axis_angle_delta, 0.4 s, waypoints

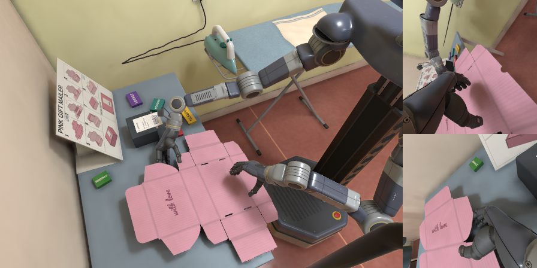R 719 -159 60, 0 95 -31, 82 -18 -55, 60, tips 15 10 124, 21 84 125, 4 84 125, -12 85 122, -27 87 109. L 496 21 56, 50 2 -87, -7 100 -2, 80, tips 15 0 124, 21 -95 125, 4 -94 125, -12 -95 122, -27 -93 108. Base. Camera 773 357 954, -20 -55 -81, -92 38 -3

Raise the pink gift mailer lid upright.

right position: -0.1 0.0 0.0; rotation: 0.55 -0.56 0.62 0.8; gripper: 5.9; thumb: 0.0 0.0 0.0; index: -0.1 0.0 0.1; middle: 0.0 0.0 0.0; ring: 0.0 0.0 0.0
left position: 5.2 1.5 -2.8; rotation: 0.12 -0.99 0.01 7.8; gripper: 8.0; thumb: 0.0 0.0 0.0; index: 0.0 0.1 0.0; middle: 0.0 0.0 0.0; ring: 0.0 0.0 0.0; little: -0.1 -0.2 -0.1
